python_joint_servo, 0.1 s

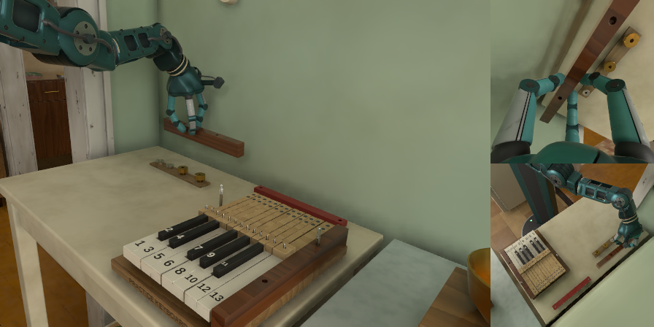R joints -75 65 31 -23 -51 -150, 299 655 112, 10 14 -99, -61 -78 -17, 27, tips 0 -22 154, 19 11 152, -18 11 154. Torso joints 656. Base. Camera 513 -300 358, -6 94 -33, 99 8 6
arm.servo_j([-1.309, 1.137, 0.544, -0.393, -0.889, -2.618])
arm.gripper.move(0.027)
arm.move_thumb(0.000, -0.022, 0.154)
arm.move_index(0.019, 0.011, 0.152)
arm.move_middle(-0.018, 0.011, 0.154)
torso.move(0.656)
base.move(0.000, 0.000, 0.000)

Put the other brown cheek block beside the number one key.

arm.servo_j([-1.308, 1.135, 0.530, -0.400, -0.873, -2.610])
arm.gripper.move(0.012)
arm.move_thumb(0.000, -0.005, 0.147)
arm.move_index(0.012, 0.007, 0.150)
arm.move_middle(-0.013, 0.007, 0.152)
torso.move(0.684)
